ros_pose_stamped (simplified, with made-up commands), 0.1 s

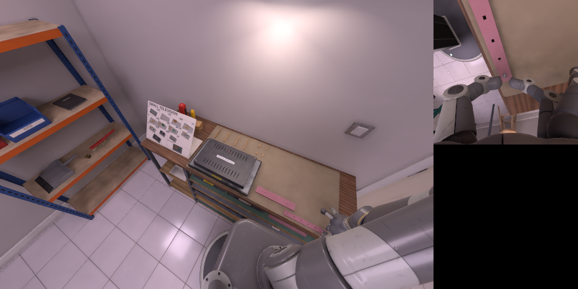R 361 -253 888, 1 -1 -100, 93 -36 2, 12, tips 0 -19 158, 30 124 157, 0 16 160, -30 124 157. Base. Head 28 52. Camera 7 191 1743, 54 29 -79, 47 -88 0
pose: {position: {x: 0.3609, y: -0.2526, z: 0.8879}, orientation: {x: 0.825, y: 0.564, z: 0.004, w: 0.008}}
gripper: {position: 0.0122}
thumb: {thumb_x: 0.0000, thumb_y: -0.0191, thumb_z: 0.1580}
index: {index_x: 0.0303, index_y: 0.1243, index_z: 0.1568}
middle: {middle_x: 0.0000, middle_y: 0.0164, middle_z: 0.1600}
ring: {ring_x: -0.0303, ring_y: 0.1245, ring_z: 0.1570}
base: {forward: 0.0000, left: 0.0000, turn_left: 0.000}
head: {pan: 0.488, tilt: 0.907}

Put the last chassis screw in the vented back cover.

pose: {position: {x: 0.3610, y: -0.2527, z: 0.8798}, orientation: {x: 0.825, y: 0.564, z: 0.004, w: 0.008}}
gripper: {position: 0.0120}
thumb: {thumb_x: 0.0000, thumb_y: -0.0193, thumb_z: 0.1580}
index: {index_x: 0.0303, index_y: 0.1244, index_z: 0.1567}
middle: {middle_x: 0.0000, middle_y: 0.0165, middle_z: 0.1600}
ring: {ring_x: -0.0303, ring_y: 0.1245, ring_z: 0.1569}
head: {pan: 0.485, tilt: 0.907}
